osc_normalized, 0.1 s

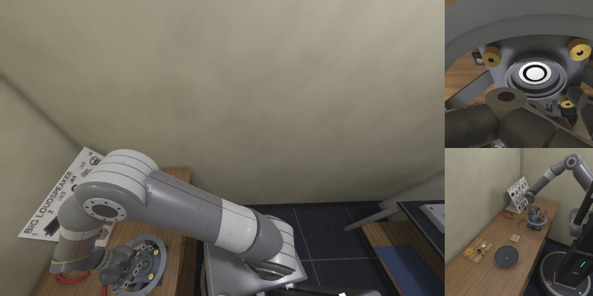R 110 457 74, -18 -35 -92, 94 -34 -5, 17, tips 0 30 122, 30 -53 61, 0 70 182, -30 -55 58. Base. Camera 16 142 865, 64 -13 -75, -20 -98 0

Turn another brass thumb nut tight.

[-0.031, -0.029, -0.001, 0.000, 0.000, 0.000, 0.79, 0.000, 0.010, 0.018, 0.000, 0.000, 0.000, 0.000, 0.000, 0.000, 0.000, 0.000, 0.000, 0.000, 0.000, 0.000]
